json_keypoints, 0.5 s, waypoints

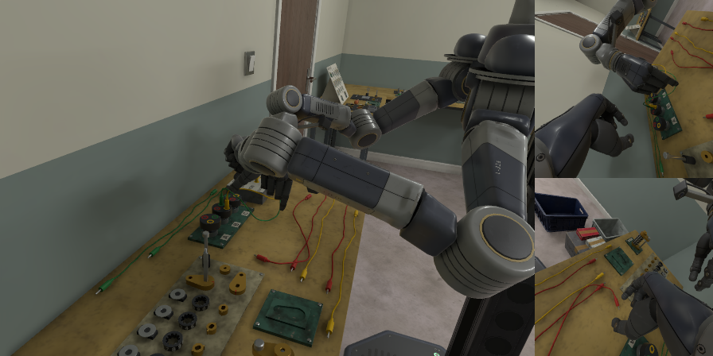R 464 180 946, 3 -10 -99, -29 95 -10, 23, tips 15 20 124, 15 73 126, 6 44 74, -10 41 66, -21 39 60. L 531 311 1035, 57 -19 -80, -15 94 -32, 8, tips 15 -31 124, 15 -64 126, 6 -43 74, -10 -40 66, -21 -39 59. Base. Camera 268 914 1333, 28 -87 -40, -94 -33 6
{"right": {"points": [460.3, 192.2, 1065.3, 470.6, 159.9, 948.2, 458.1, 201.0, 943.7], "thumb": [15.1, 20.2, 124.2], "index": [15.0, 73.2, 125.8], "middle": [6.3, 43.7, 74.2], "ring": [-9.6, 40.6, 65.8], "little": [-21.2, 38.8, 59.8]}, "left": {"points": [463.4, 333.8, 1131.3, 529.2, 324.4, 1030.4, 533.3, 298.3, 1039.4], "thumb": [15.1, -30.7, 124.2], "index": [15.1, -63.7, 125.9], "middle": [6.3, -43.3, 74.0], "ring": [-9.7, -39.9, 65.7], "little": [-21.5, -38.8, 59.4]}, "base": [0.0, 0.0, 0.000]}

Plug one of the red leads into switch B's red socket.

{"right": {"points": [467.6, 201.0, 1049.7, 473.3, 173.7, 931.7, 467.0, 207.9, 928.6], "thumb": [15.1, 25.2, 124.2], "index": [15.0, 66.2, 124.8], "middle": [6.3, 43.8, 74.1], "little": [-20.9, 39.3, 59.1]}, "left": {"points": [463.2, 347.1, 1130.4, 529.1, 337.3, 1029.6, 533.1, 311.5, 1038.5], "thumb": [15.0, -30.8, 124.2], "index": [15.0, -63.6, 125.8], "middle": [6.2, -43.2, 74.0], "ring": [-9.7, -39.9, 65.6], "little": [-21.3, -38.7, 59.4]}, "base": [0.0, 0.1, 0.000]}
